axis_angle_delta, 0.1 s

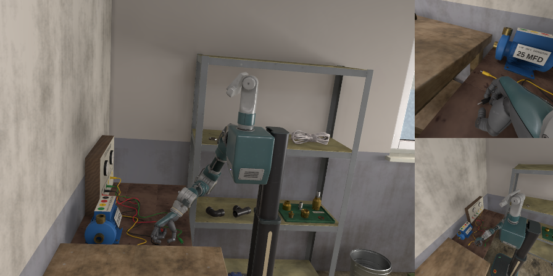R 374 109 20, -6 46 -89, 100 8 -3, 12, tips 17 27 107, 17 66 108, 6 43 74, -10 40 66, -21 39 59. Base. Camera 414 1512 851, -13 -96 -24, -99 11 8

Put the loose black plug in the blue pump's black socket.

position: 0.5 -0.5 0.2; rotation: 0.00 0.01 1.00 11.1; gripper: 1.2; thumb: 0.0 0.0 0.0; index: 0.0 0.0 0.0; middle: 0.0 0.0 0.0; ring: 0.0 0.0 -0.1; little: -0.1 0.0 -0.1
base: 0.0 0.0 0.0
